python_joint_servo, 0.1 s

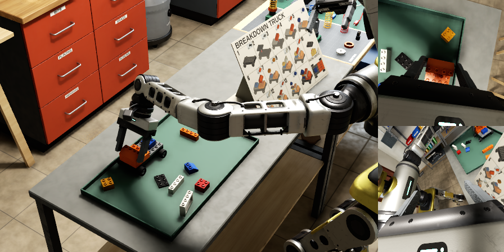R joints 69 39 -35 108 -48 89 -11, 325 -66 1171, -39 79 -48, 89 20 -40, 110. L joints 91 62 -102 65 -111 90 110, 469 576 913, -12 44 -89, 96 27 0, 74. Torso joints 389. Base. Camera -611 1185 1989, 62 -48 -62, -62 -79 -1
right.servo_j([1.213, 0.677, -0.619, 1.879, -0.832, 1.555, -0.184])
right.gripper.move(0.110)
left.servo_j([1.595, 1.078, -1.774, 1.126, -1.932, 1.564, 1.919])
left.gripper.move(0.074)
torso.move(0.389)
base.move(0.000, 0.000, 0.000)

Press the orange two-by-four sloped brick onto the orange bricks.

left.servo_j([1.595, 1.075, -1.773, 1.121, -1.930, 1.565, 1.916])
